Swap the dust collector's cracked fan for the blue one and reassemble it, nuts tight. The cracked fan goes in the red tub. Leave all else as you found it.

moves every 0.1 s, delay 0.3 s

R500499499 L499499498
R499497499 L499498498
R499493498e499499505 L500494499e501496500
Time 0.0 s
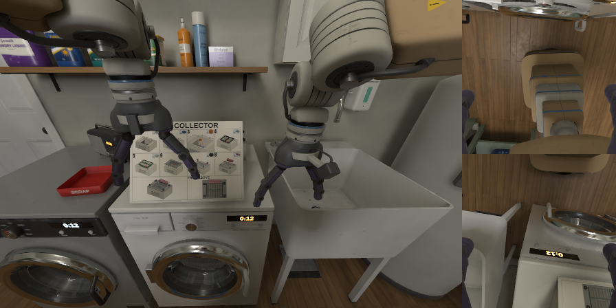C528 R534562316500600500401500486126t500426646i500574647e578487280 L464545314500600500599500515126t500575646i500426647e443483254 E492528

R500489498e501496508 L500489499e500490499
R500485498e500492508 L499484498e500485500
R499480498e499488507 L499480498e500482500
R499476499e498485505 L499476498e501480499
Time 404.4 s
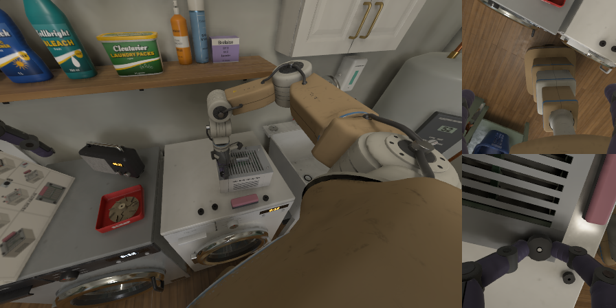C544 R492628354500600500530500405018t500483645i500517646e541536352 L416538280500600500571500571126t500575646i500426647e438477217 E455544

R500498497500559500500
R500498497500559500500e496499500 Le499502504
R500498497499560500500e497498499
R500498497499559500500
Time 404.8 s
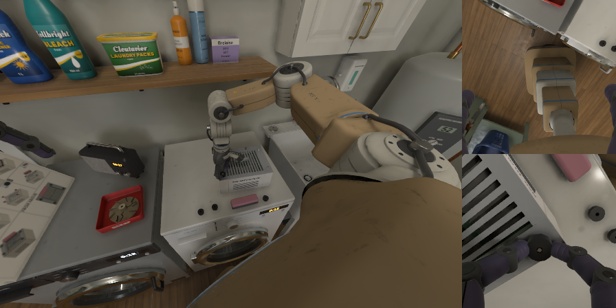C544 R492629354500600500446500416018t500483645i500517646e541536352 L416539280500600500571500571126t500575646i500426647e438477217 E455544

R500498498500559500500e498501499
R500498498500556500500
R499498498500535500500e498500501
R499498498500514500500
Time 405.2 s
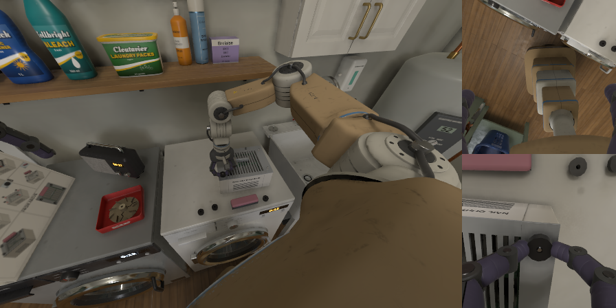C544 R493629354500600500401500487018t500483645i500517646e541536352 L416539280500600500571500571126t500575646i500426647e438477217 E455544

hold
R499498498500501500500
Rt500526487i500461478
Rt500509497i500485495
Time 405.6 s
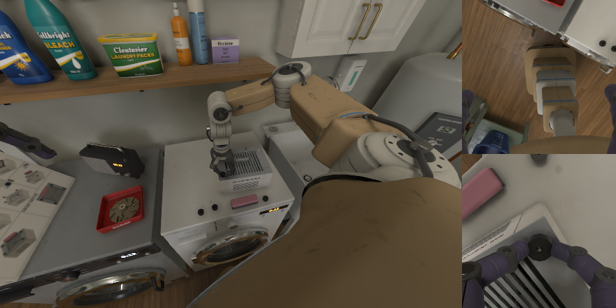C544 R492629354500600500408500539018t500483645i500518646e540537352 L416539280500600500571500571126t500575646i500426647e437477217 E455544

Rt500499500i500501500
Rt500497500i500503500
Rt500496500i500505500
Rt500493500i500508500
Rt500492500
Rt500495500i500504500
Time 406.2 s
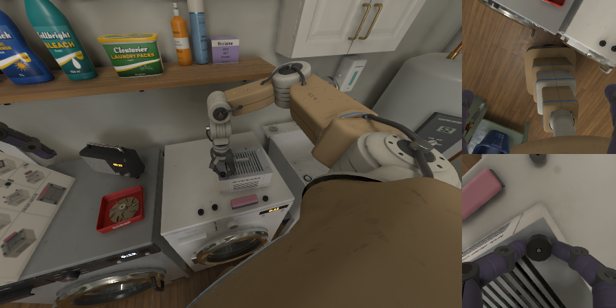C544 R492629354500600500408500540024t500480646i500520646e540537352 L416539280500600500571500571126t500575646i500426647e437477217 E455544

Rt500499500
hold
R501496498
R501485498
R499475497500497500500e498479498
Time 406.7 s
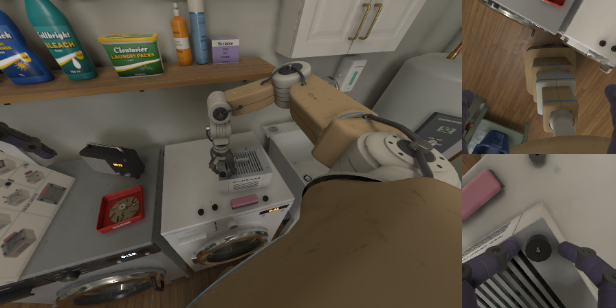C544 R492629354500600500408500540037t500473646i500527646e540537352 L416539280500600500571500571126t500575646i500426647e437477217 E455544

R494477492500482500500e493477497
R489484485500465500500
R486492480500454500500
R484497478500450500500
